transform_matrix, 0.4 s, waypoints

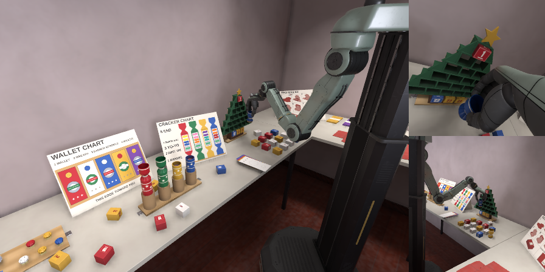R 380 -529 235, 10 -10 -99, 33 -94 12, 37, tips 19 26 148, 31 82 150, 8 83 149, -14 51 68. Base. Camera 521 952 727, 12 -90 -42, -99 -12 -2
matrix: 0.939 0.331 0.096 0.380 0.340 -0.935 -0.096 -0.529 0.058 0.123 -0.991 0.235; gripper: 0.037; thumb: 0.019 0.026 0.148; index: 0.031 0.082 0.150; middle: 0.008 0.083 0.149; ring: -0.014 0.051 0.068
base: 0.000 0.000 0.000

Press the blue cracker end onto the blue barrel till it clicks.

matrix: 0.817 0.545 0.187 0.454 0.567 -0.819 -0.091 -0.406 0.104 0.180 -0.978 0.273; gripper: 0.023; thumb: 0.022 0.052 0.141; index: 0.029 0.068 0.146; middle: 0.007 0.072 0.145
